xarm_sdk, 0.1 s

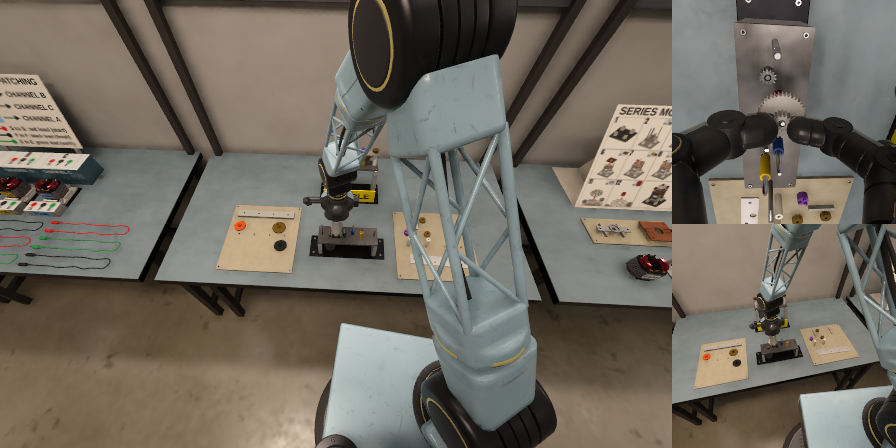R 544 305 1006, 7 1 -100, 99 12 7, 6, tips 0 -17 158, 30 95 176, 0 12 160, -30 94 176. Base. Camera 10 215 1791, 56 10 -82, 17 -99 0
arm.set_servo_cartesian([543.8, 304.7, 1006.2, 175.8, -0.1, 97.0])
arm.set_gripper_position(33)
arm.move_thumb(0.0, -16.8, 158.1)
arm.move_index(30.3, 95.2, 175.6)
arm.move_middle(0.0, 12.4, 160.0)
arm.move_ring(-30.3, 94.2, 176.2)
base.move(0.0, 0.0, 0.0)

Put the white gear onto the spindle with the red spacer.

arm.set_servo_cartesian([543.8, 305.1, 985.1, 175.7, -0.1, 97.0])
arm.set_gripper_position(2)
arm.move_thumb(0.0, -12.1, 155.7)
arm.move_index(30.3, 95.3, 175.5)
arm.move_middle(0.0, 4.5, 155.9)
arm.move_ring(-30.3, 95.0, 176.4)
